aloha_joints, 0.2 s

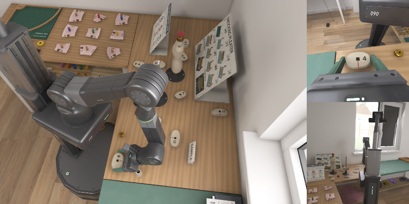R joints -4 64 101 -13 62 -4, 330 -88 29, -70 -25 -67, -33 94 0, 81. Torso joints 502. Base. Camera 634 -337 1096, -25 48 -84, 88 47 1
[-0.073, 1.117, 1.768, -0.223, 1.087, -0.075, 0.73, 0.502, 0.000, 0.000, 0.000]

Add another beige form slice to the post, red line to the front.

[-0.156, 1.053, 1.827, -0.266, 1.083, -0.094, 0.64, 0.502, 0.000, 0.000, 0.000]
